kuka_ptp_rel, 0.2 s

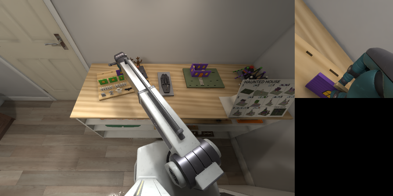R joints -29 87 254 -9 -51 16, 790 410 91, 0 0 -100, 95 30 0, 0, tips 21 36 123, 20 53 120, 6 29 74, -8 26 70, -17 29 63. Torso joints 613. Base. Head 0 57. Camera 24 172 799, 54 0 -84, 0 -100 0

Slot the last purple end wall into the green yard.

SET_thumb({thumb_x 0.3, thumb_y 3.9, thumb_z -1.8})
